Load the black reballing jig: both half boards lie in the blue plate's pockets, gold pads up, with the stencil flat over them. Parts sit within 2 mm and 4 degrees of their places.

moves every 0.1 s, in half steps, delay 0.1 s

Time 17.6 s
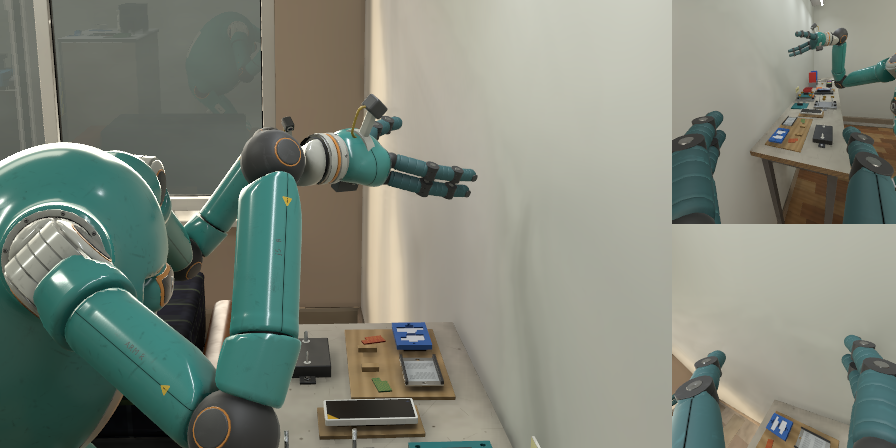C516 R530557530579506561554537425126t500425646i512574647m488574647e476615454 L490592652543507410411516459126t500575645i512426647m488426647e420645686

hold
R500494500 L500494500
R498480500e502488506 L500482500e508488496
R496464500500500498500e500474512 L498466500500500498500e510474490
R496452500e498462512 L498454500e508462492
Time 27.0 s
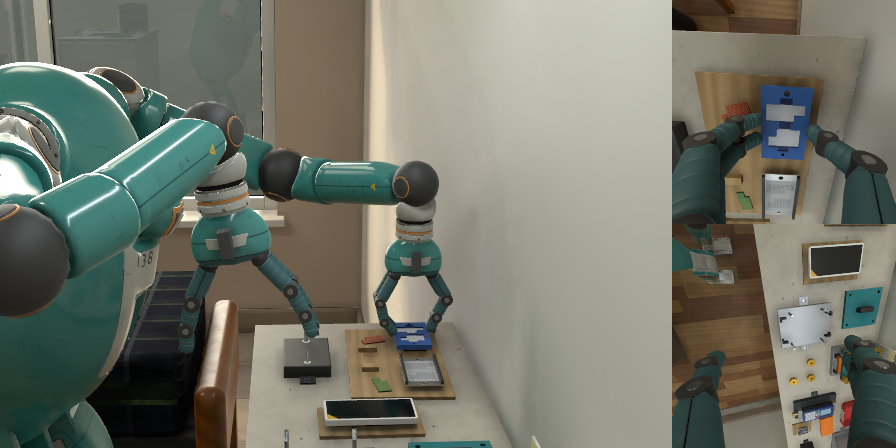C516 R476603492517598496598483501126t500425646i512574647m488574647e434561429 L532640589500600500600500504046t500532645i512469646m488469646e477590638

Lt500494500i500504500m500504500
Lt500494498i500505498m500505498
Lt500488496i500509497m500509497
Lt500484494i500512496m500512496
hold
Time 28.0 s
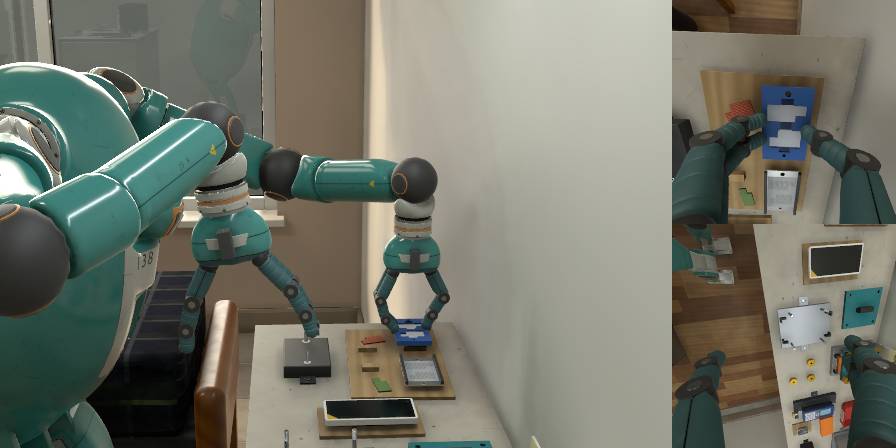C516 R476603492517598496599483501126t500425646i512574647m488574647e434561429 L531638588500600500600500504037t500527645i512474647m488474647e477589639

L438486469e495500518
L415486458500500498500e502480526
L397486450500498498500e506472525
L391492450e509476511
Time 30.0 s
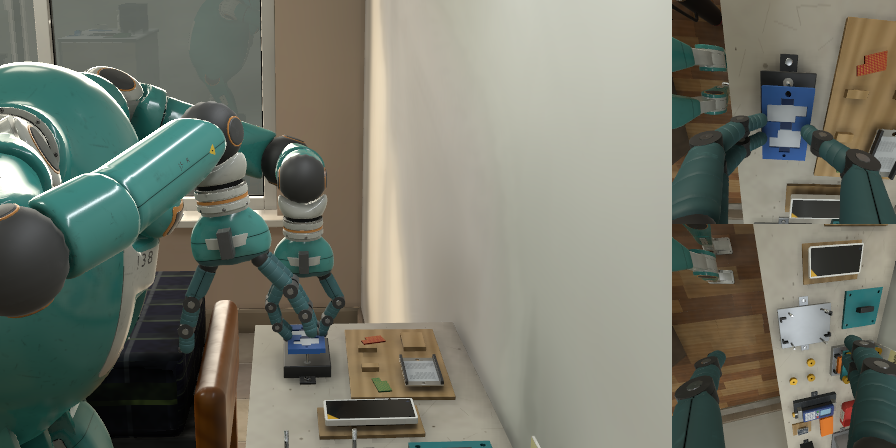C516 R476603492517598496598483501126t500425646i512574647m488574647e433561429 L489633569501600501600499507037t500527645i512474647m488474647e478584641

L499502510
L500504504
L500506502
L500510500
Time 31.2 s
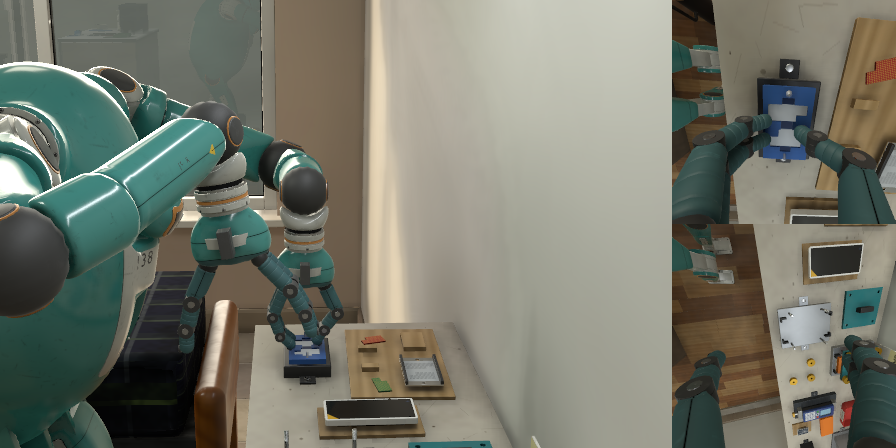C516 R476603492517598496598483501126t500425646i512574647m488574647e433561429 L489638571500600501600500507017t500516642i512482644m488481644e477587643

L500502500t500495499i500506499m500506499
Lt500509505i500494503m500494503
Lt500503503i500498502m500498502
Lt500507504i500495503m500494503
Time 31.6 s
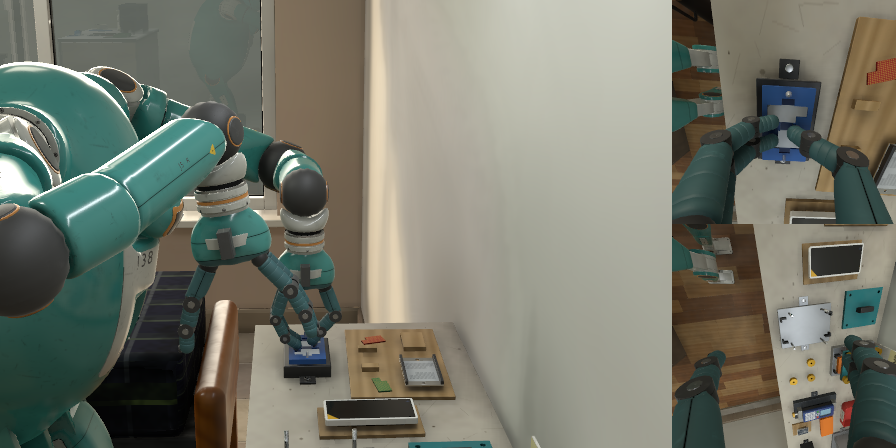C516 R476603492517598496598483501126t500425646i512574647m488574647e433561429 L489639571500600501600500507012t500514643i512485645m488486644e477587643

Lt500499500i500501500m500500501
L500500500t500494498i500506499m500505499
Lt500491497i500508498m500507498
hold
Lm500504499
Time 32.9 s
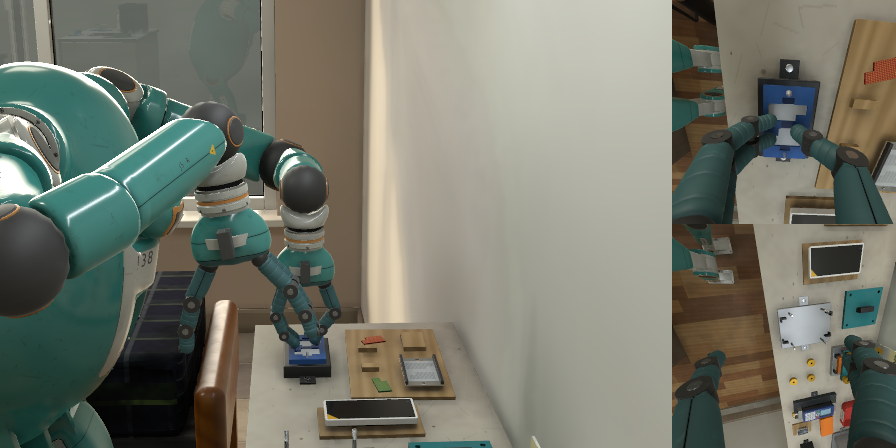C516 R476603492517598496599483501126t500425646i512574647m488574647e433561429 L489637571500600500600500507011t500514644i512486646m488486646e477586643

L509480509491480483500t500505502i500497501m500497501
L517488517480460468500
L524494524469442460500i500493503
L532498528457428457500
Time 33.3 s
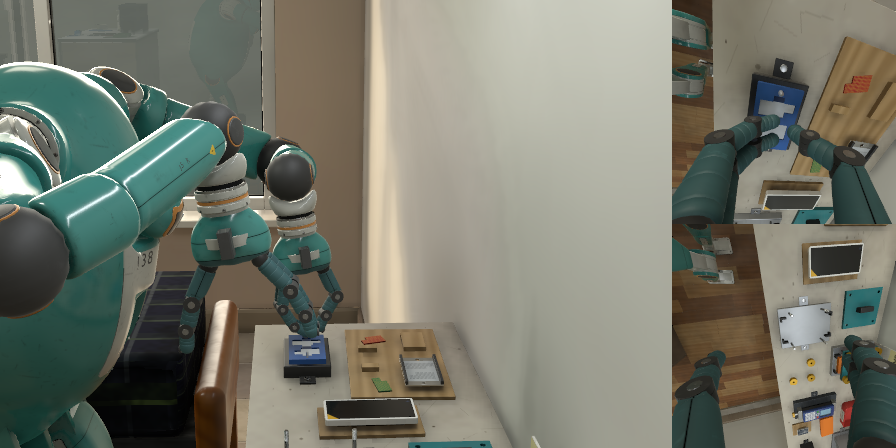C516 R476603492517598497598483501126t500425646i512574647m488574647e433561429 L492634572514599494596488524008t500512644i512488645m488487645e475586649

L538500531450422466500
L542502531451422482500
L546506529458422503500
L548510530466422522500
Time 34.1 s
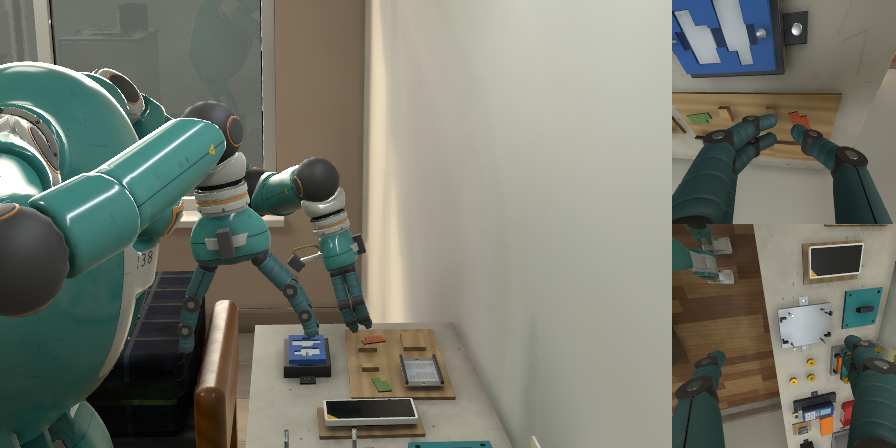C516 R476603492517598496598483501126t500425646i512574647m488574647e433561429 L511636586530595488507511599015t500516645i512485647m488485646e462602657

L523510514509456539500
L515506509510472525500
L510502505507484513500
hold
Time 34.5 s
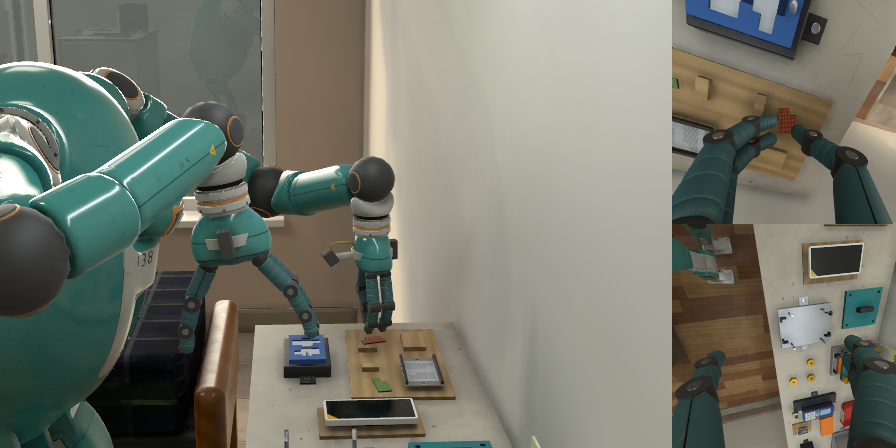C516 R476603492517598496598483501126t500425646i512574647m488574647e434561429 L516638589501600499469501595015t500516645i512485647m488485646e470599646

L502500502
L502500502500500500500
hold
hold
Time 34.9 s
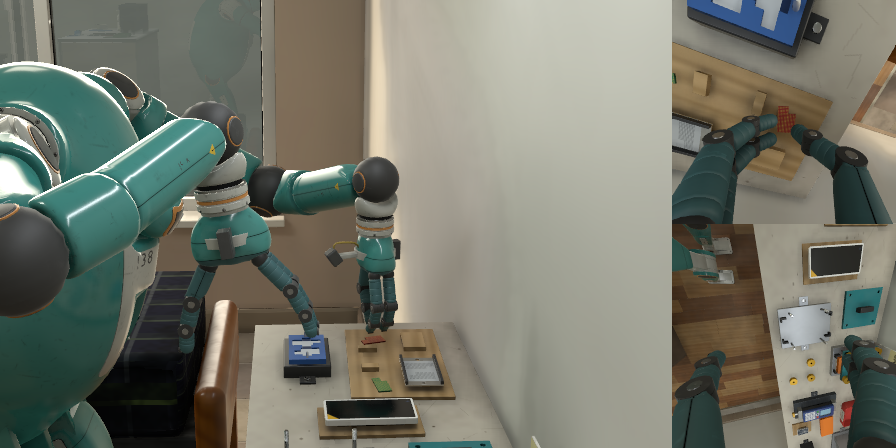C516 R476603492517598496598483502126t500425646i512574647m488574647e433561429 L516638589500600500467500594015t500516645i512485647m488485646e470598645

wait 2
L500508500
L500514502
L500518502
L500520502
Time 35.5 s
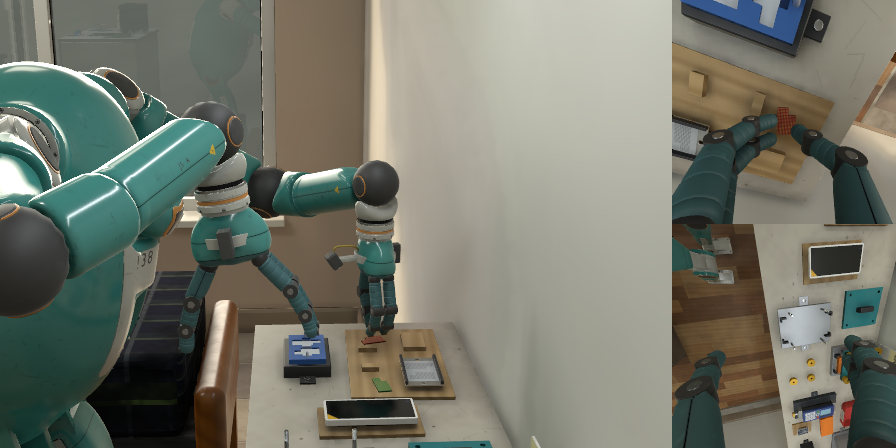C516 R476603492517598496599483501126t500425646i512574647m488574647e433561429 L516640589500600500467500594015t500516645i512485647m488485646e470599645

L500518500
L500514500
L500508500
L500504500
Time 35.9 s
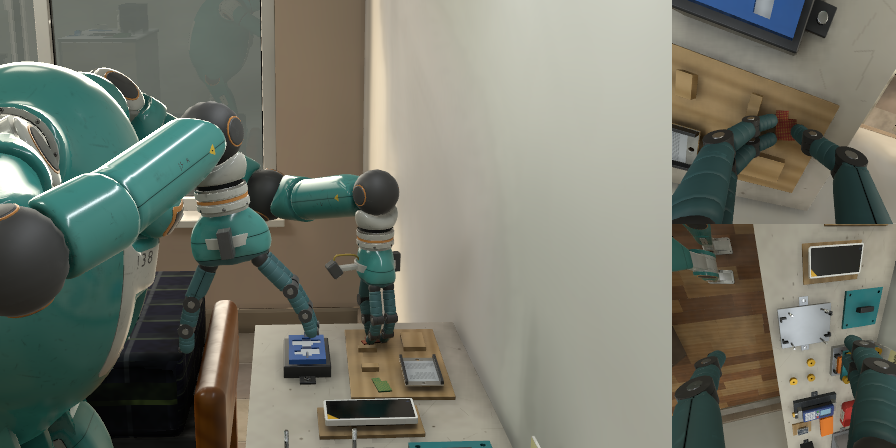C516 R476603492517598496598483501126t500425646i512574647m488574647e433561429 L516644590500600500467500594014t500516645i512485647m488485646e469600645

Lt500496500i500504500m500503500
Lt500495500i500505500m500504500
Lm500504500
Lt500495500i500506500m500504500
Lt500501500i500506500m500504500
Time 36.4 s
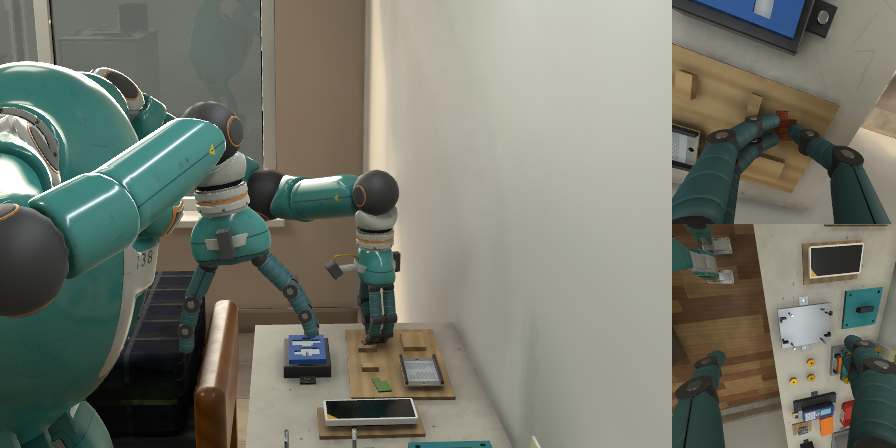C516 R476603492517598496598483501126t500425646i512574647m488574647e433561429 L516643590500600500467500594008t500512645i512488647m488488646e469600645

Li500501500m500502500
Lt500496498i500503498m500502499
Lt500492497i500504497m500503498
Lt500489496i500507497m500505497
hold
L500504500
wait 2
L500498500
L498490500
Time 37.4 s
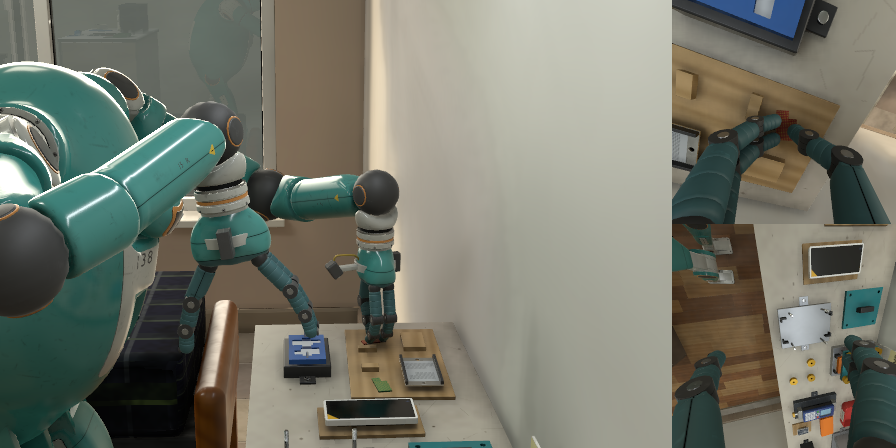C516 R476603492517598496598483501126t500425646i512574647m488574647e433561429 L517643590500600500467500594007t500513646i512489647m488489646e469600645

L496482498
L491480491500502500500
L476482478498508502500
L460484465496512502500
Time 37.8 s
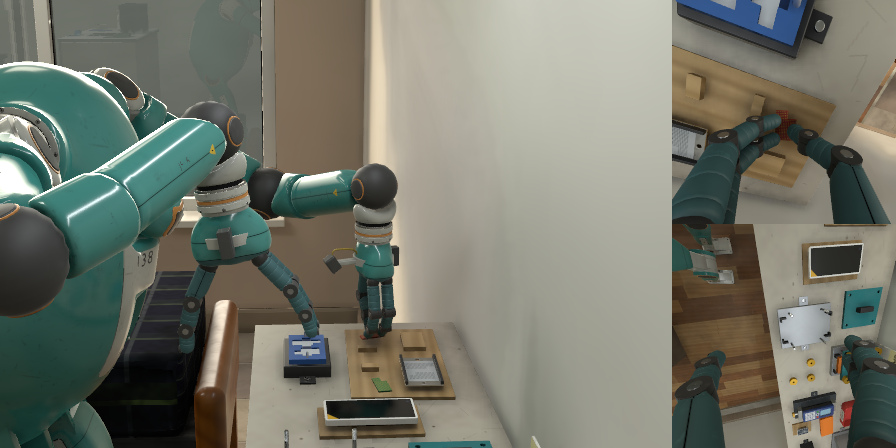C516 R476603492517598496598483501126t500425646i512574647m488574647e433561429 L515640589500600500468500595007t500512646i512489647m488488646e470599645

L447484452496516502500
L438482443496518504500
L436484443494520504500e507496484
L438490445494518504500e507494488
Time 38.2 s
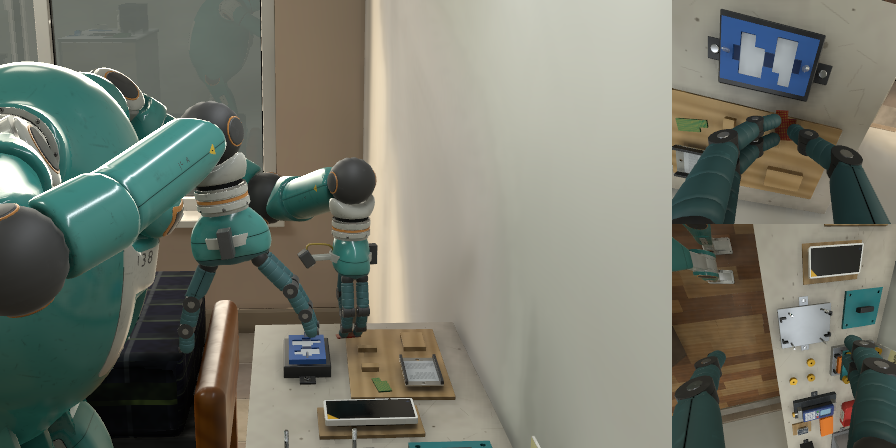C516 R476603492517598496598483501126t500425646i512574647m488574647e433561429 L504636579498600497479503598007t500512645i512489647m488488646e469601641

L447494456496516504500
L459496463496512502500
L472498476496508502500
L483502485498506502500
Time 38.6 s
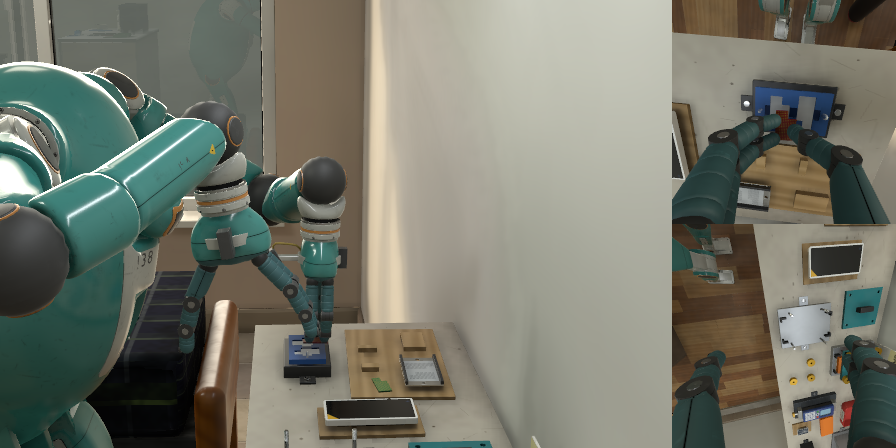C516 R476603492517598496598483501126t500425646i512574647m488574647e433561429 L493635568496600493491506599007t500512645i512489647m488488646e470601638

L492502493
L498500498
hold
hold
hold
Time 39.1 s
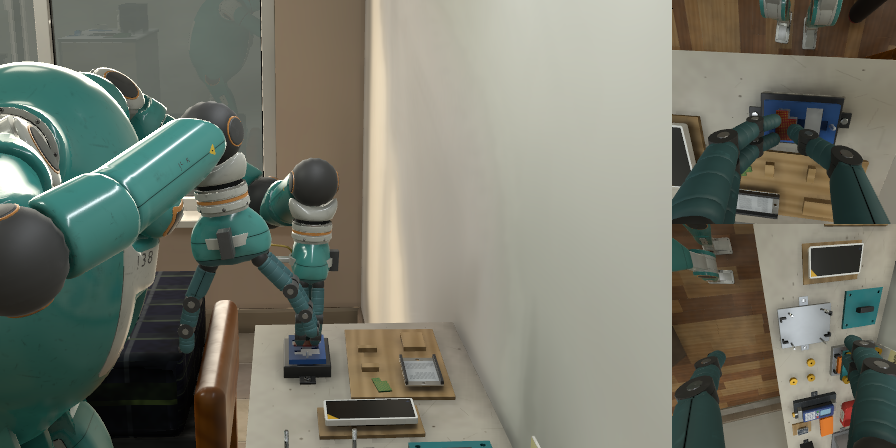C516 R476603492517598496598483501126t500425646i512574647m488574647e433561429 L490635566496600493493507600007t500512645i512489647m488488646e470602637

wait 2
L502506502498500502500
L502512502
L500512502
L500510500
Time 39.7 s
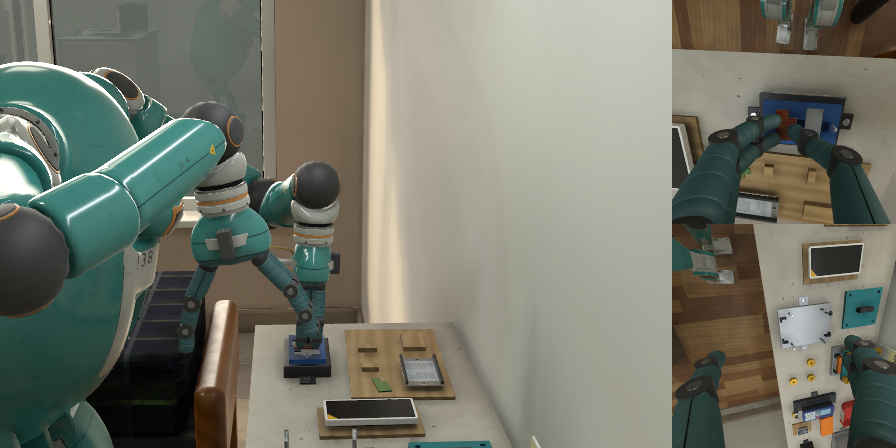C516 R476603492517598496598483501126t500425646i512574647m488574647e433561429 L490636567495600492493508599007t500512645i512489647m488488646e469603637

L500510500
L500508500
L502504502
hold
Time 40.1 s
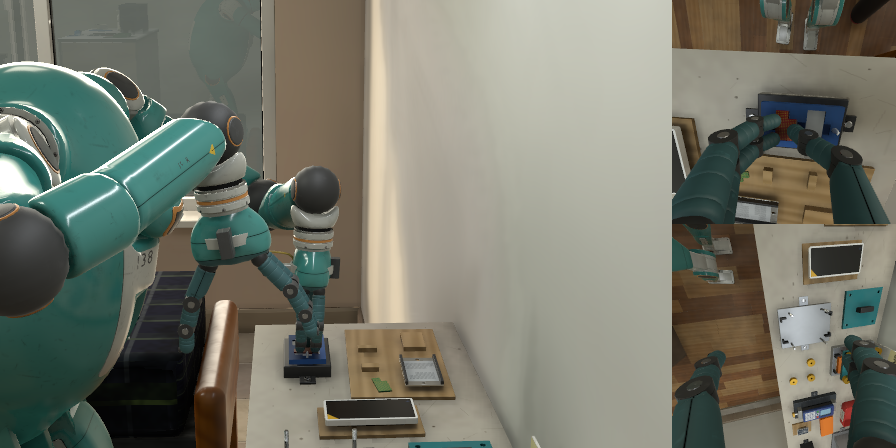C516 R476603492517598496598483501126t500425646i512574647m488574647e433561429 L490638567495599492493508599007t500512645i512488647m488488646e469603637

L504502502
L504502504500498498500
L502504502501498492500
L498502500501500490500
hold
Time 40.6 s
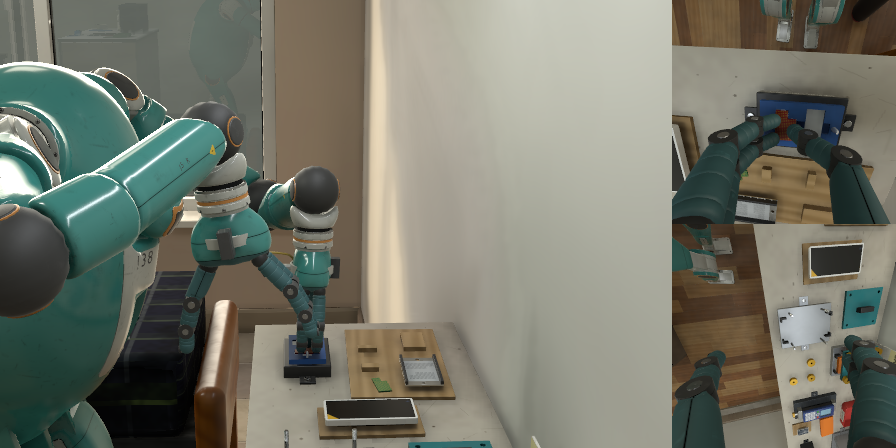C516 R476603492517598496599483501126t500425646i512574647m488574647e433561429 L491638567496600491493508599007t500512645i512488647m488488646e469604638

L500502500500500498500
hold
hold
Lt500492497i500507497m500506498
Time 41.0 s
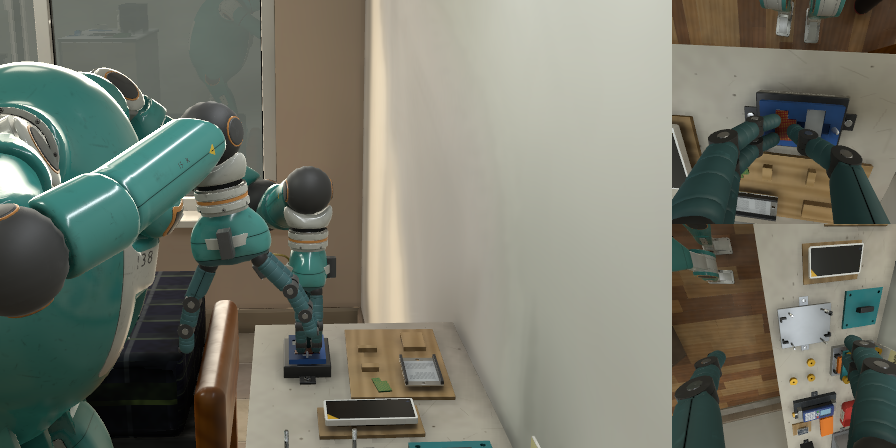C516 R476603492517598496598483501126t500425646i512574647m488574647e433561429 L491638567500600492493508599007t500512645i512488647m488488646e468604638

Lt500497498i500503498m500503499
Lt500502500i500499499m500499500
Lt500504500i500497500m500497500
Lt500505500i500497500
L500500502t500505501
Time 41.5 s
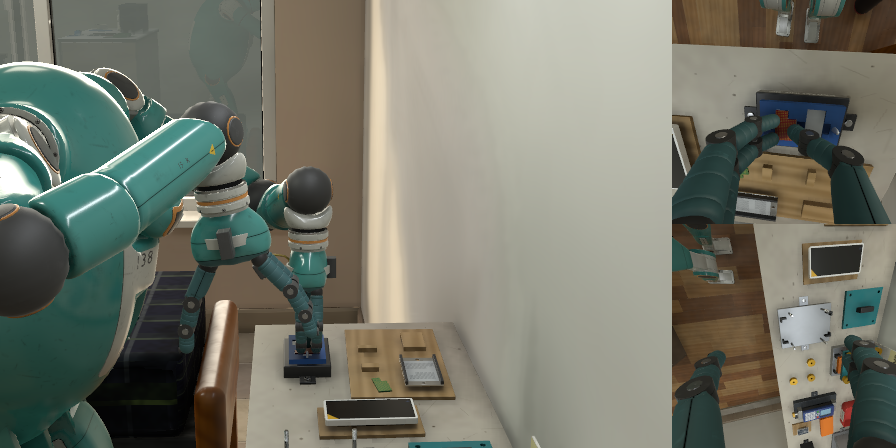C516 R476603492517598496598483501126t500425646i512574647m488574647e433561429 L491638567500600492493508599008t500512645i512487646m488487646e468604638

L500496502t500505501
L500490502t500505502
L500486500t500504501
L500486498t500500501
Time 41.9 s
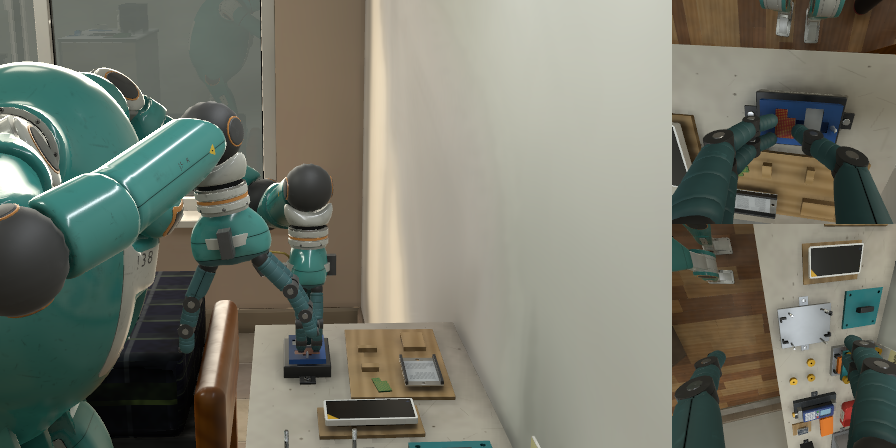C516 R476603492517598496598483501126t500425646i512574647m488574647e433561429 L491637567500600492493508599015t500517646i512485647m488485647e469603639

L500488498t500498500
L500492500
L500496500
hold
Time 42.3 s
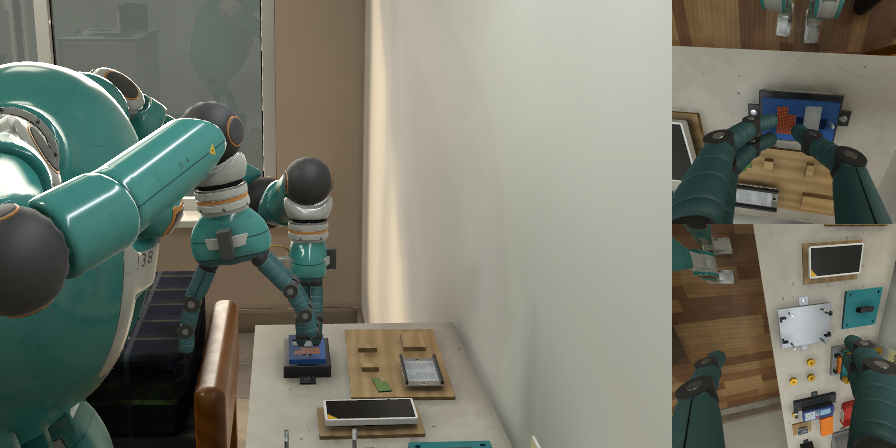C516 R476603492517598496598483501126t500425646i512574647m488574647e433561429 L491635567500600492493508599014t500516646i512485647m488485647e469602638

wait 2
L500498500
Lt500498499
L502496498498504496500t500495498i500503499m500503499
L506496494495512490500t500499500i500501500m500501500
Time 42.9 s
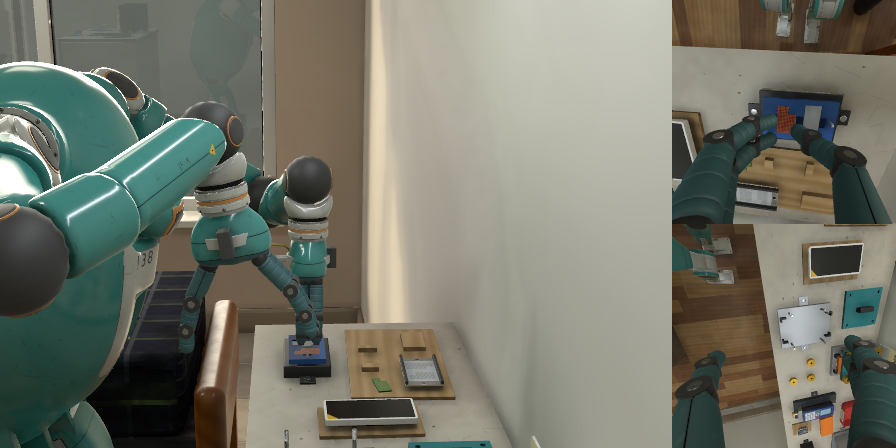C516 R476603492517598496598483501126t500425646i512574647m488574647e433561429 L491634567500600492494508599013t500515645i512485647m488485646e469602638

L517498489492528475500t500497499i500502499m500502499
L529502482489544461500t500501501i500500501m500500501
L540504473494560451500
L547506467502572450500
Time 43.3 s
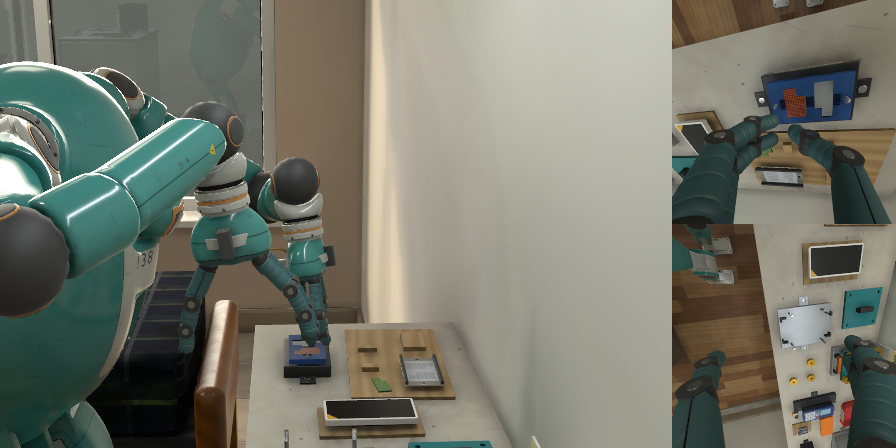C516 R476603492517598496598483501126t500425646i512574647m488574647e433561429 L496634563519597483522513597010t500513645i512486646m488486646e469601642

L553506466513576463500t500501500
L555508464526576480500
L555508462534576500500
L555508466541574517500
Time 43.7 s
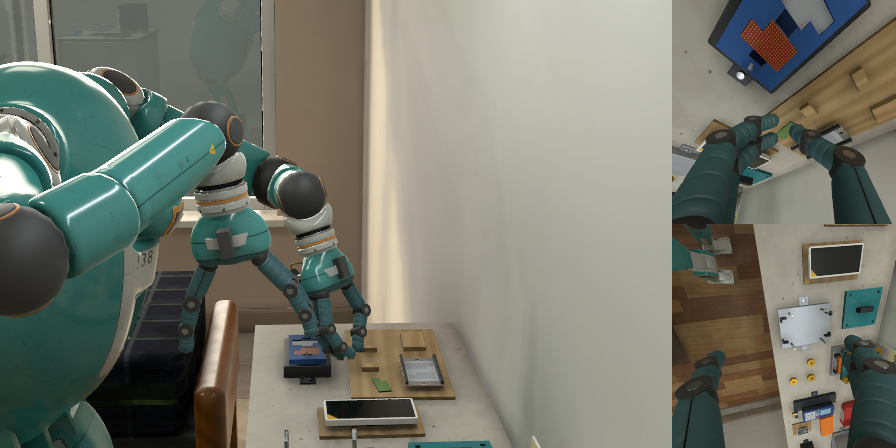C516 R476603492517598496598483501126t500425646i512574647m488574647e433561429 L506635556531593479567494574011t500514645i512486647m488486647e474593641

L546506469538562525500
L536506475530550528500
L525506486520534524500
L515504493511520515500
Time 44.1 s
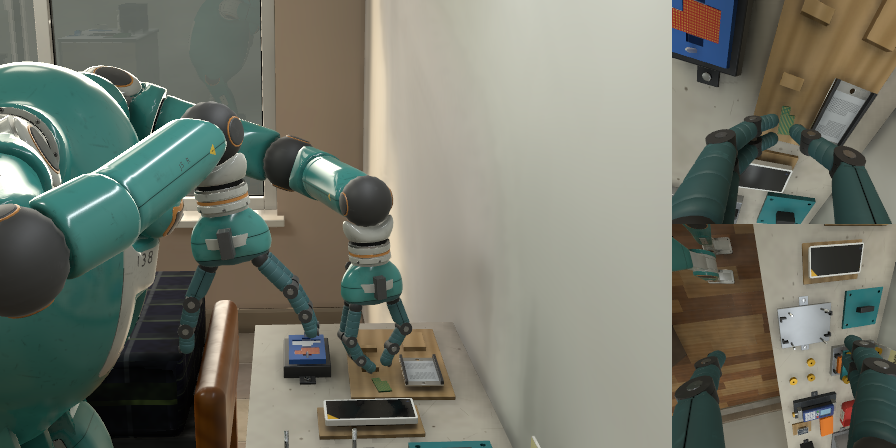C516 R476603492517598496599483501126t500425646i512574647m488574647e434561429 L517637549505600497596496529011t500515645i512486647m488486647e481580621

L506502498506510506500
L504500498502504502500
hold
hold
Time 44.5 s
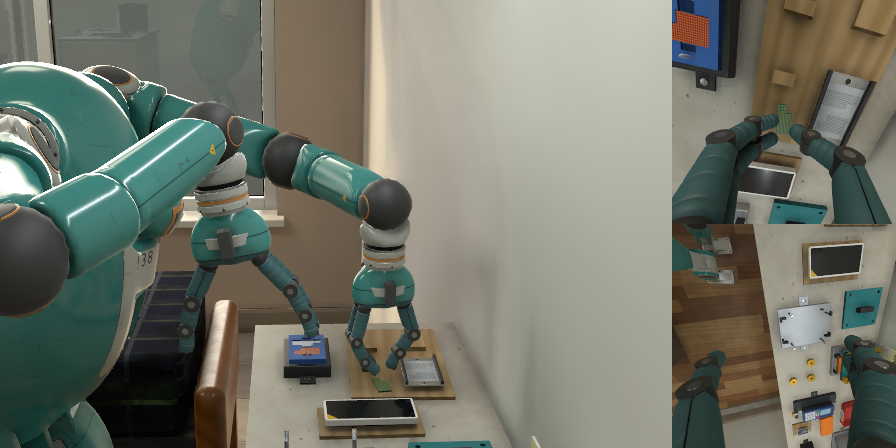C516 R476603492517598496598483502126t500425646i512574647m488574647e433561429 L518638549499600500598501522011t500515645i512486647m488486647e481578614

hold
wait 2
L500508500
L498514500500502498500
L496520500
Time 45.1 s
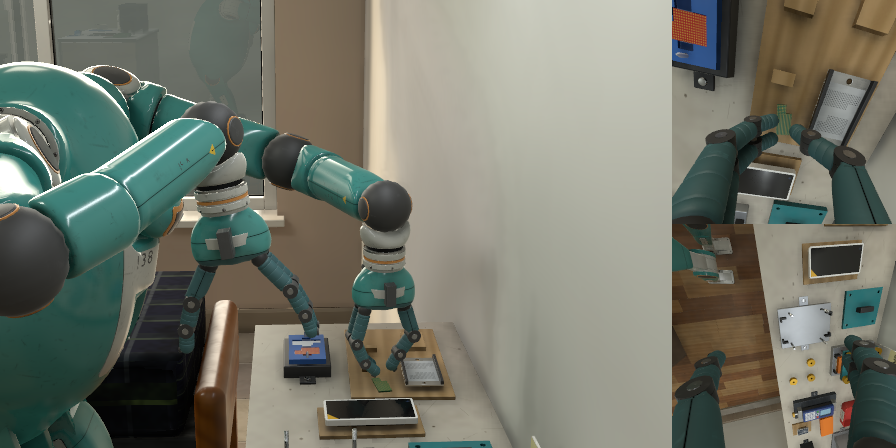C516 R476603492517598496598483501126t500425646i512574647m488574647e433561429 L518639549500600500598500522011t500515645i512486647m488486647e481578613

L498520500
L500518500
L500514500
L500510500
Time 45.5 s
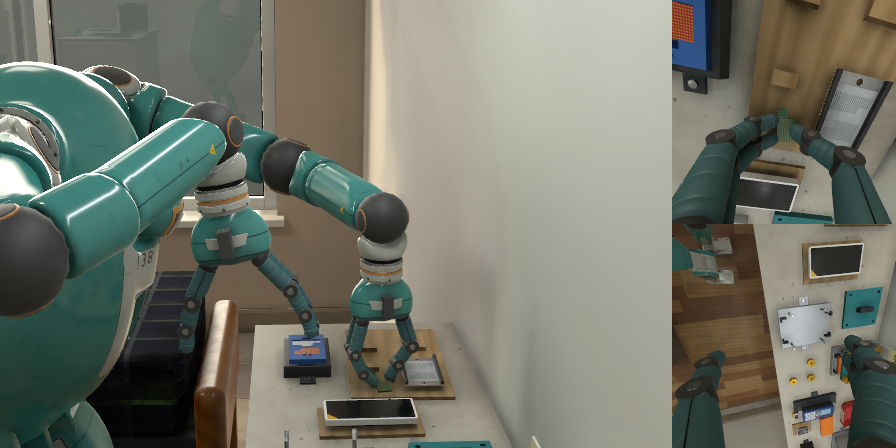C516 R476603492517598496598483501126t500425646i512574647m488574647e433561429 L517643549500600500598499521011t500515645i512486647m488486647e481580613

hold
hold
Lt500496500i500505499m500505499
Lt500495500i500506500m500506500
Lt500495500i500506500
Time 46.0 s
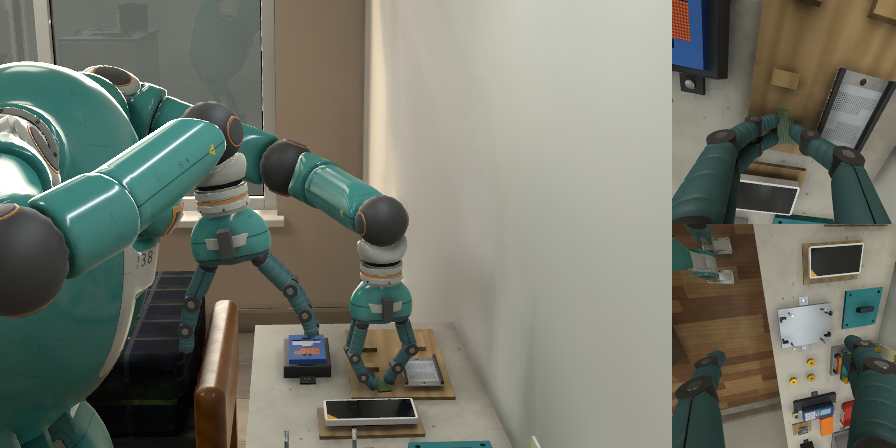C516 R476603492517598496598483501126t500425646i512574647m488574647e433561429 L517644549500600500598500521008t500513645i512488647m488488647e481581613

Lt500495500i500506500m500505500
Lt500499499i500502499m500502499
Lt500496498i500504498m500504498
Lt500492496i500506497m500506497
Lt500491496i500507497m500507497
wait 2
L500496502
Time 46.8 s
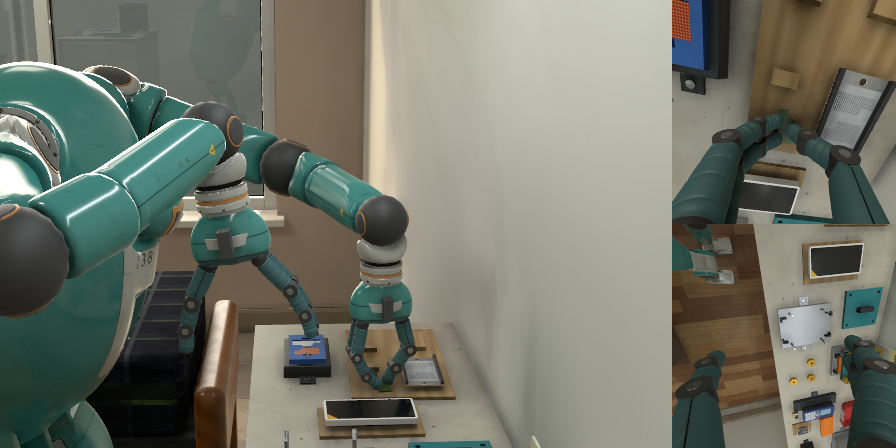C516 R476603492517598496598483501126t500425646i512574647m488574647e433561429 L517643549500600500598499521003t500511646i512491647m488491647e481581613

L500490502
L498484502500504500500
L494482506500512500500
L485484515502530500500
